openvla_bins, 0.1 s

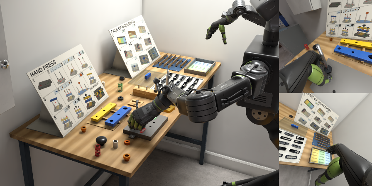R 426 -296 2013, -3 90 43, -69 -33 64, 96, tips 15 -12 123, 21 106 124, 4 106 125, -13 107 122, -28 104 102. L -9 138 1535, -20 67 71, 91 -15 39, 23, tips 16 -20 124, 15 -74 125, 6 -43 74, -10 -40 66, -22 -39 59. Base. Camera 828, 2 -90 -43

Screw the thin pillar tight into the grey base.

128 128 128 128 128 128 255 128 128 128 128 128 128 128 128 128 128 128 128 128 128 128 128 129 129 128 128 127 51 127 124 128 128 130 128 128 128 128 128 128 128 128 128 128 128 128 128
